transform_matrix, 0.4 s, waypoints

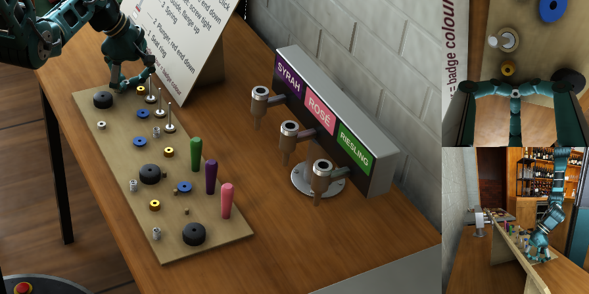R 135 427 7, 0 0 -100, -86 -51 0, 13, tips 0 -15 135, 13 8 135, -13 7 135. Base. Camera 709 -799 1010, -20 72 -66, 95 30 4
matrix: 0.507 -0.862 -0.004 0.135 -0.862 -0.507 0.001 0.427 -0.003 0.003 -1.000 0.007; gripper: 0.013; thumb: 0.000 -0.015 0.135; index: 0.013 0.008 0.135; middle: -0.013 0.007 0.135
base: 0.000 0.000 0.000

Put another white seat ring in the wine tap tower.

matrix: 0.492 -0.871 -0.003 0.138 -0.871 -0.492 0.001 0.426 -0.003 0.003 -1.000 0.027; gripper: 0.000; thumb: 0.000 -0.011 0.133; index: 0.008 0.005 0.132; middle: -0.009 0.005 0.132
base: 0.000 0.000 0.001
